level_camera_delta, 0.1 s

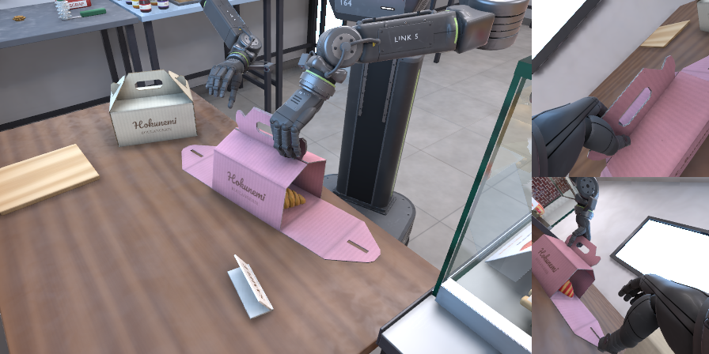R -103 439 914, -22 70 -68, -21 -71 -67, 66, tips 13 0 104, 18 78 105, 3 79 105, -11 79 103, -23 79 90. L 35 411 640, 0 100 0, 82 0 57, 0, tips 12 -33 104, 14 -44 106, 2 -42 105, -11 -40 102, -23 -40 92. Base. Camera 539, -1 60 80, 100 1 0

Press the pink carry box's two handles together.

R500500500500500500499t500501500i500500500m500500500r500500500l500501499 L501501499500500500500t503477489i503515494m501507496r501503498l500500500 B500500500
